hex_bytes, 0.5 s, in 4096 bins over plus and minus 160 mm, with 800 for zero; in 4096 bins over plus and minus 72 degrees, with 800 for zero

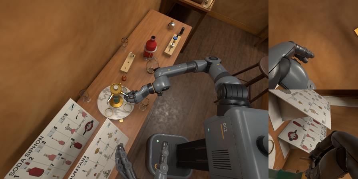R 43 793 342, -76 56 32, -47 -14 -87, 10, tips 16 34 123, 25 60 125, 6 61 125, -14 43 56. L 64 395 23, -10 -7 99, 99 2 10, 96, tips 17 13 122, 29 -106 123, 6 -107 125, -18 -107 121. Base. Camera 1012, 9 90 44, 99 -10 0

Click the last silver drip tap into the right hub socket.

83F7F76F7800800800B357FF78C7FF8128787F58008678008017E685D800800800800800800000800800800800800800800800800800800800800800800
